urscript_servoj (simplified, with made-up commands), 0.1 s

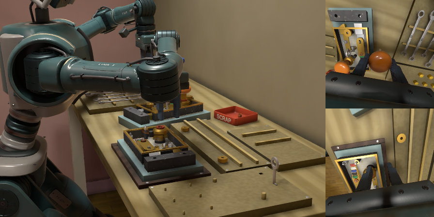R joints 90 37 -81 119 -86 98 -23, 366 -109 78, -1 -1 -100, 96 27 -1, 38. L joints 108 62 -87 126 -71 101 -102, 340 232 148, 0 0 -100, -20 98 0, 51. Torso joints 328. Base. Camera 201 -1373 460, 11 96 -27, 99 -13 -3
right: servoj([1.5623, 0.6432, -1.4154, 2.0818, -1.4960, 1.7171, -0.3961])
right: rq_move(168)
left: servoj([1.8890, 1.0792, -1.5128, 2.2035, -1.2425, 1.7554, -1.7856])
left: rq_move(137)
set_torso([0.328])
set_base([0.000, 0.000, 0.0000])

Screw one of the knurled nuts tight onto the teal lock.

right: servoj([1.5428, 0.5410, -1.4229, 1.9638, -1.5404, 1.7120, -0.8616])
left: servoj([1.8900, 1.0797, -1.5117, 2.2032, -1.2405, 1.7563, -1.7859])
left: rq_move(160)
